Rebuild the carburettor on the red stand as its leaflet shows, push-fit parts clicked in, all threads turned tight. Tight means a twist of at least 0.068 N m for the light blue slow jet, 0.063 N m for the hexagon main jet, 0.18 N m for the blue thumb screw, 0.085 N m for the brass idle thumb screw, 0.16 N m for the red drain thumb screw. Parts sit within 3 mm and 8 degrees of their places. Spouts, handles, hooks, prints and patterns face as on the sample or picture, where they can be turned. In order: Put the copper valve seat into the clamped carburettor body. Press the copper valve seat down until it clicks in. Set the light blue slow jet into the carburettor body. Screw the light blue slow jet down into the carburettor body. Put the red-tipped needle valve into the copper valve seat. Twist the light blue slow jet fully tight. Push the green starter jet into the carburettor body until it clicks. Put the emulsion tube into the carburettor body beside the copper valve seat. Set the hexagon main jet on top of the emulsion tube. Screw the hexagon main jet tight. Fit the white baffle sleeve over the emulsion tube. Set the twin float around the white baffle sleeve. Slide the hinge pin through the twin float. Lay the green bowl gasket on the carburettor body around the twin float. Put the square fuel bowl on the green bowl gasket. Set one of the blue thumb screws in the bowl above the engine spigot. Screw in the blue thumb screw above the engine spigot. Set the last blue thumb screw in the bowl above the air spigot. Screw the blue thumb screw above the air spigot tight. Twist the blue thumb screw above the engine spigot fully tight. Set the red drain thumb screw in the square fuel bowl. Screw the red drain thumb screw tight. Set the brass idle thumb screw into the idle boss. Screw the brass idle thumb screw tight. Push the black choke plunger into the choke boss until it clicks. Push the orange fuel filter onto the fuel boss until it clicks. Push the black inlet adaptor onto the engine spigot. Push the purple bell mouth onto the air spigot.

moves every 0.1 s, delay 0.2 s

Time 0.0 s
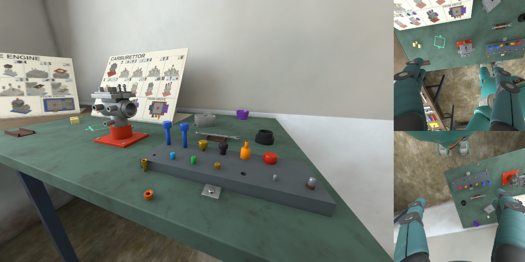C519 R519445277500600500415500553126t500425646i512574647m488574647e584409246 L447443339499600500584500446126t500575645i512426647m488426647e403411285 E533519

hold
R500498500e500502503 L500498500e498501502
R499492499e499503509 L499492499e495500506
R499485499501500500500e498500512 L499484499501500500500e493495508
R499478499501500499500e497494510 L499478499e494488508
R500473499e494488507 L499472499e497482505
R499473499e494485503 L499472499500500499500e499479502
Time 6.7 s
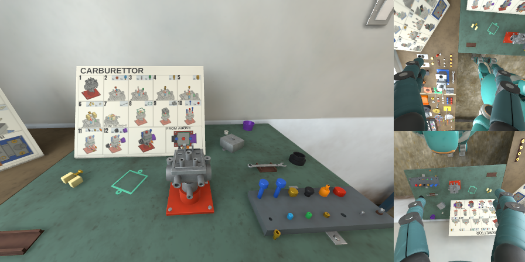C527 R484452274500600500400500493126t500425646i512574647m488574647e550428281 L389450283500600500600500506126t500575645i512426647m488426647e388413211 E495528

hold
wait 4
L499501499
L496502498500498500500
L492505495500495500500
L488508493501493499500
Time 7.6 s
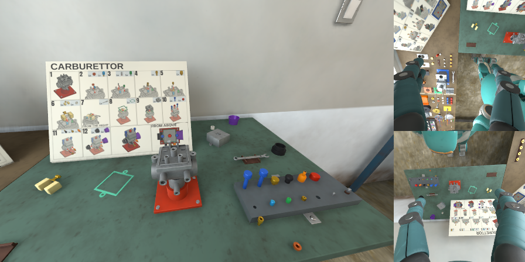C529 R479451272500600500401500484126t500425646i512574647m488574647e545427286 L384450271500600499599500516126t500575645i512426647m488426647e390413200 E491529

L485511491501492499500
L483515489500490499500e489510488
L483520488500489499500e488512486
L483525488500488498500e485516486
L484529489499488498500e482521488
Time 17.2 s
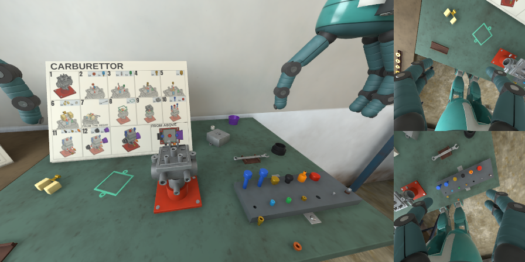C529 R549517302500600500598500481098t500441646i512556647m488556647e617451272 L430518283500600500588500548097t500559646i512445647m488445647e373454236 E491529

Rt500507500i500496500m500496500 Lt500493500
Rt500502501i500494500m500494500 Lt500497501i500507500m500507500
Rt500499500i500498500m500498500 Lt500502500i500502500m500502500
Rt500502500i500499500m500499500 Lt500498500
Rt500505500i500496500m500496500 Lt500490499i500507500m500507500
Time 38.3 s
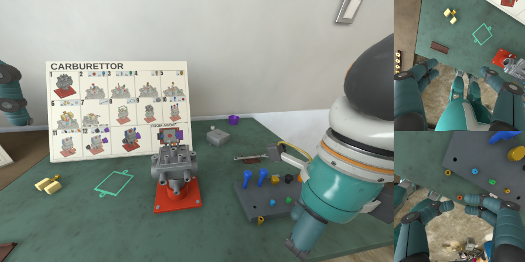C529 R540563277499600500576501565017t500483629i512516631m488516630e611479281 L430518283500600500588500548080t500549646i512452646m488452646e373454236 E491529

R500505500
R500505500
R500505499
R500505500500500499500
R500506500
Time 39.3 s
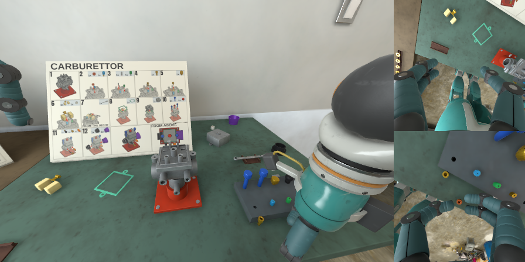C529 R540568278500600500577500564017t500483629i512516631m488516630e609481282 L431518283500600500588500548080t500549646i512452646m488452646e373454236 E491529

R500505500
R500504500
R500504500
R500504500
R500503500
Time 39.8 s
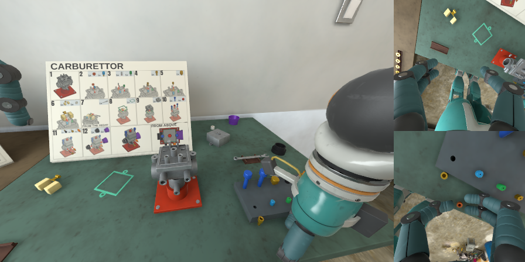C529 R539570278500600500577500564017t500483629i512516631m488516630e609483282 L430518283500600500588500548080t500549646i512452646m488452646e373454236 E491529

R500502500
R500502500
R500503500
R500499500
R500498501
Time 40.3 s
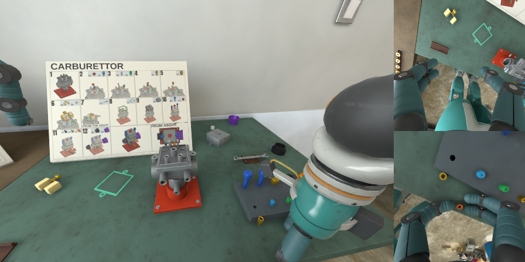C529 R539572278500600500577500564017t500483629i512516630m488516630e609484282 L430518283500600500588500548080t500549646i512452646m488452646e373454236 E491529

hold
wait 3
R500499501
R500497501i500501501
R500496501500499500500
R500497500
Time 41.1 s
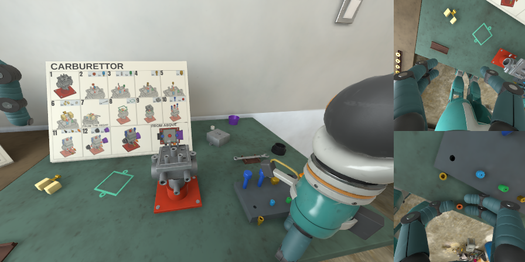C529 R539571278500600500577500564016t500483629i512516630m488516630e609484282 L430518283500600500588500548080t500549646i512452646m488452646e373454236 E491529

R500498500
hold
hold
hold
Rt500505500i500494499m500495500
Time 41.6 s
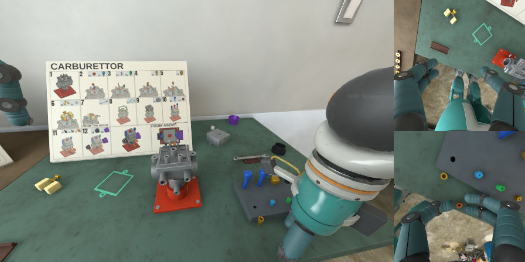C529 R539570278500600500576500565017t500483629i512517631m488516630e609483282 L430518283500600500588500548080t500549646i512452646m488452646e373454236 E491529

hold
Rm500495500
Rt500503500i500495500m500495500
Rt500503500i500495500m500495500
Rt500503500m500495500
Rt500504500i500495500m500495500
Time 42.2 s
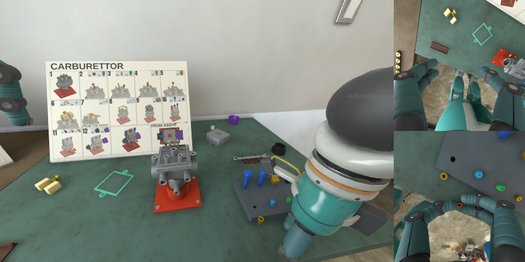C529 R539570278500600500576500565005t500488629i512510630m488510631e609483282 L430518283500600500588500548080t500549646i512452646m488452646e373454236 E491529

Rt500504500m500496500
Rt500504500
Rt500500499
Rt500502499i500497499m500497499
Rt500503498i500497498m500496498
hold
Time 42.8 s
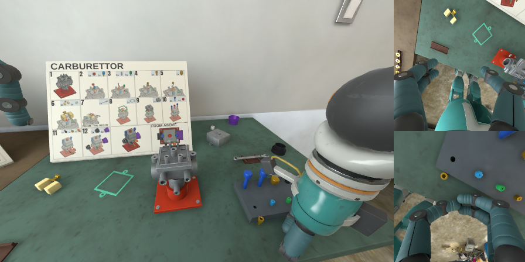C529 R539570278500600500576500565000t500493629i512504630m488504630e609483282 L430518283500600500588500548080t500549646i512452646m488452646e373454236 E491529

Rt500501499i500499499m500499499
Ri500499500
hold
Rt500501500
hold
hold
hold
Rm500499500
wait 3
R500497500500502500500t500500499i500501500m500501500
R500493500500505500500t500496500i500506500m500506500
R501492500500514500500t500491501i500511500m500511500
R501493500500524501500t500490501i500512501m500512501
R502493499500530501500m500509500
R502494500500530500500i500505500m500505500
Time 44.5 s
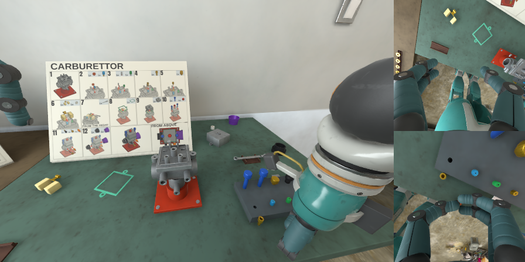C529 R540568278500600500582500557001t500490629i512508630m488508630e610482281 L430518283500600500588500548080t500549646i512452646m488452646e373454236 E491529

R501497500500518500500i500502500
R500499500500506500500
hold
hold
hold
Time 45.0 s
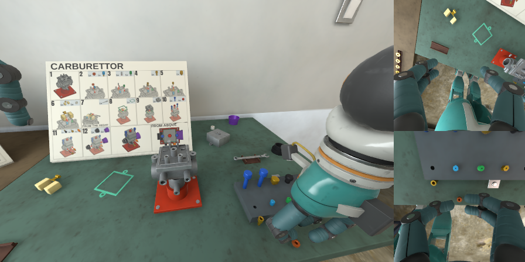C529 R540565278500600500598500521017t500483630i512516631m488516630e612483279 L430518283500600500588500548080t500549646i512452646m488452646e373454236 E491529

R500502500
R500504500
R500505500
R500505501
R500505501
R500505500
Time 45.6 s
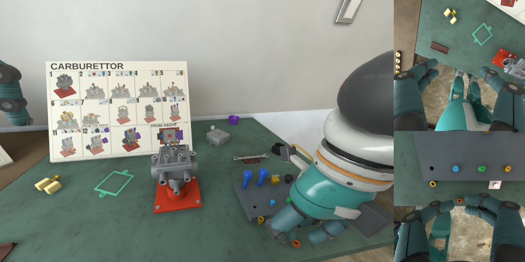C529 R540567278500600500598500521017t500483630i512516631m488517630e612484279 L430518283500600500588500548080t500549646i512452646m488452646e373454236 E491529

R499505500
R499505500
R500505500499500499500
R501505500
R500504500500500500500
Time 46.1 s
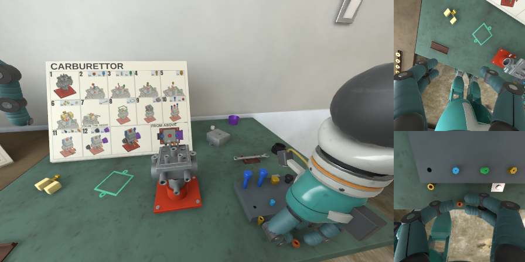C529 R540569278500600500598500521017t500483630i512516631m488517630e611485279 L430518283500600500588500548080t500549646i512452646m488452646e373454236 E491529

R500503500
R500503500
hold
R500502500e499498502
R500502500
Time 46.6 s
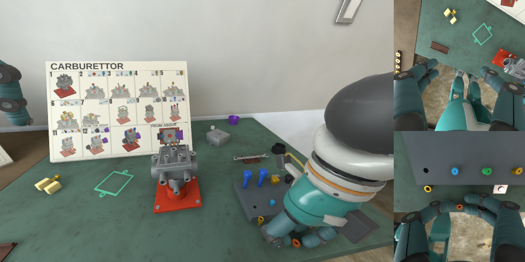C529 R540571278500600500598500521017t500483630i512516631m488517630e611487279 L430518283500600500588500548080t500549646i512452646m488452646e373454236 E491529

R500502500
R500502500
R500502500
R500500500
hold
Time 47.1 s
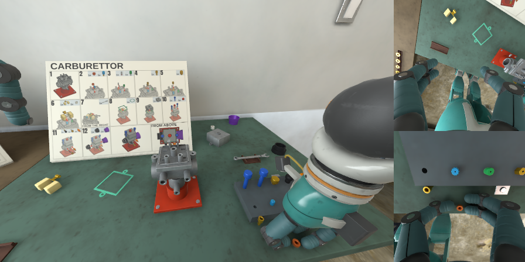C529 R540572278500600500598500521017t500483629i512516631m488517630e610486280 L431517283500600500588500548080t500549646i512452646m488452646e373454236 E491529

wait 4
R501499499
R501497499
R500496499
R500496499501500500500
hold
hold
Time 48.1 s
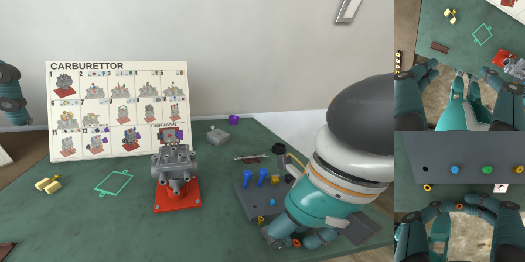C529 R540571278500600500598500521017t500483630i512517631m488517630e610486280 L430517283500600500588500548080t500549646i512452646m488452646e373454236 E491529

hold
Rt500506500i500495500m500495500
hold
Ri500495500m500495500
Rt500504500i500495500m500495500
Rt500503500i500495500m500495500
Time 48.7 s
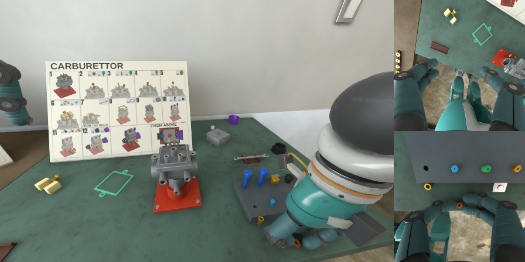C529 R540571278500600500598500521008t500487630i512513631m488513631e611486280 L430517283500600500588500548080t500549646i512452646m488452646e373454236 E491529

Rt500503500i500495500m500495500
Rt500498500i500495500m500500499
Rt500501498i500499499m500498498
Rt500503497i500499498m500497498
Rt500505497i500499498m500496498
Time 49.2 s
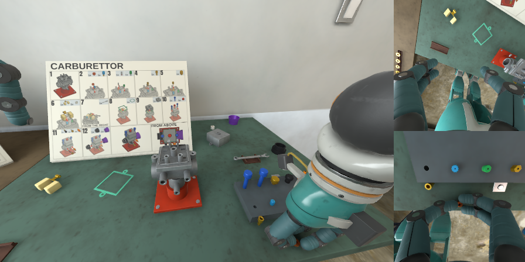C529 R540571278500600500598500521002t500489630i512506631m488510631e611486280 L430517283500600500588500548080t500549646i512452646m488452646e373454236 E491529

hold
Rt500504498m500495498
Ri500499500
hold
Rm500494497
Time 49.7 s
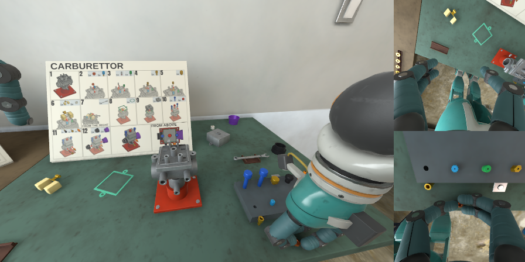C529 R540571278500600500598500521001t500490629i512505629m488511631e611486280 L430517283500600500588500548080t500549646i512452646m488452646e373454236 E491529

hold
hold
hold
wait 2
R500495500
R499489501
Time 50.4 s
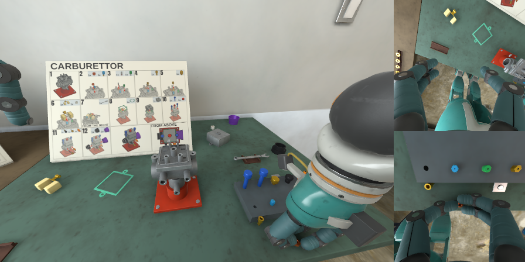C529 R540571278500600500598500521001t500490629i512505629m488511631e611486280 L430517283500600500588500548080t500549646i512452646m488452646e373454236 E491529

R494481503500499500500
R487475506501498500500
R476472512503495500500
R464471518504493501500
R459471521504492500500
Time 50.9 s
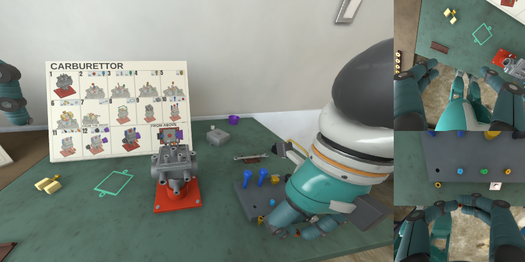C529 R538563279500600501597500523001t500490629i512505629m488511631e609482282 L430517283500600500588500548080t500549646i512452646m488452646e373454236 E491529

R458470521504492500500
R459470521505492500500e463484519
R459470521505492500500e463482516
R459470521505492500500t500503499m500493496e462483514
R459470521505492500500e463484511
